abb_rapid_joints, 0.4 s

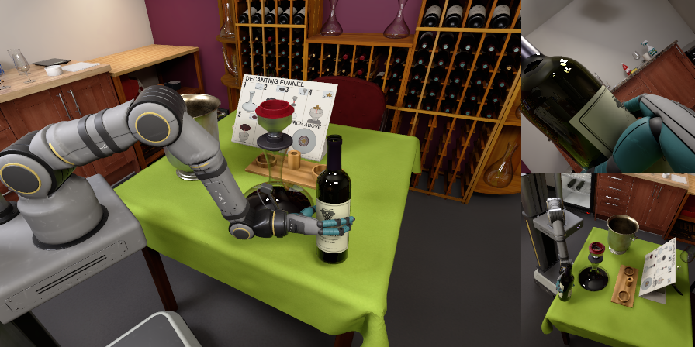R joints 40 64 4 98 12 -78 76, 521 -372 162, 97 -24 0, -24 -96 14, 65, tips 11 1 104, 17 82 106, 2 76 105. Torso joints 554. Base. Camera 71 -647 611, 53 64 -55, 75 -66 -4
MoveAbsJ [40.3,64.2,4.1,97.7,12.2,-77.9,76.1], vmax, fine, tool0;
g_MoveTo 64.9;
Set_thumb [11.0,1.4,103.9];
Set_index [16.8,81.9,105.8];
Set_middle [2.4,75.9,105.5];
Set_torso [554.1];
Set_base [0.0,0.0,0.0];

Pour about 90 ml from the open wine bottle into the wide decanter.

MoveAbsJ [36.1,59.1,-1.3,101.4,11.5,-86.5,65.1], vmax, fine, tool0;
g_MoveTo 50.3;
Set_thumb [16.6,38.5,98.9];
Set_index [16.7,63.3,107.8];
Set_middle [4.0,58.8,102.3];
Set_base [-0.1,0.0,0.0];
